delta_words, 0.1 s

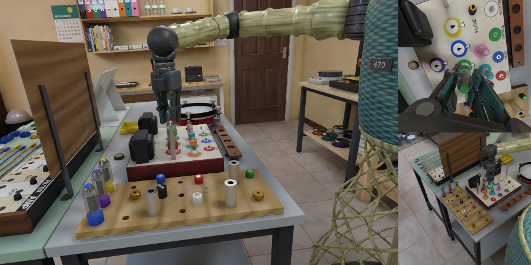R -106 212 768, 1 100 1, 90 0 -44, 26. Base. Camera 361, -2 33 94, 100 6 0

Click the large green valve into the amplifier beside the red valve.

R down 1 close 10 B500500500
